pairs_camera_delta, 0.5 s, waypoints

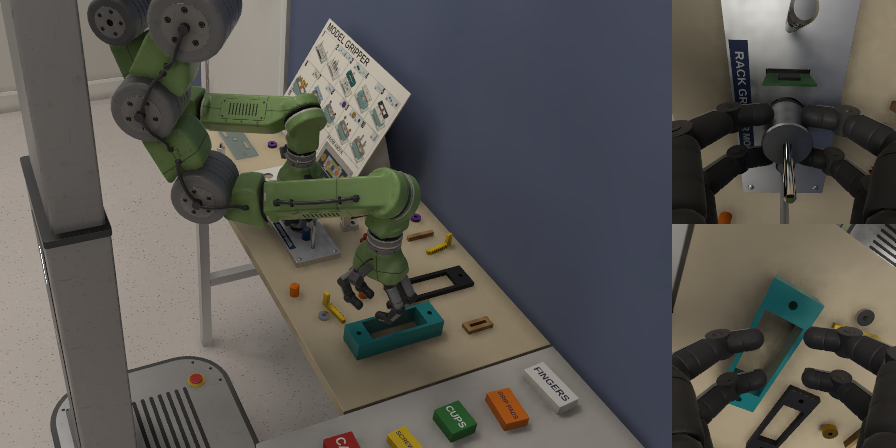R 69 152 1407, -8 79 60, -82 -39 41, 28, tips 18 -21 131, 18 22 131, -18 22 131, -18 -22 131. L -81 -12 1681, -7 79 61, 90 -21 38, 18, tips 19 19 129, 18 -15 131, -18 -14 130, -18 17 131. Base. Camera 1050, 8 -79 -60

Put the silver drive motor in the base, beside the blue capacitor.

R: position x=+0 y=+0 z=+0 thumb thumb_x=+0 thumb_y=+0 thumb_z=-1 index index_x=+0 index_y=+0 index_z=-1 middle middle_x=+0 middle_y=+0 middle_z=+0 ring ring_x=+0 ring_y=+0 ring_z=+0 | L: position x=+0 y=+5 z=+4 rotation rx=-0.1 ry=+0.0 rz=-0.1 grip=-15 thumb thumb_x=+0 thumb_y=-4 thumb_z=-2 index index_x=+0 index_y=+12 index_z=-6 middle middle_x=+0 middle_y=+10 middle_z=-6 ring ring_x=+0 ring_y=-13 ring_z=-7 | base forward=+0 left=+0 turn_left=+0.0
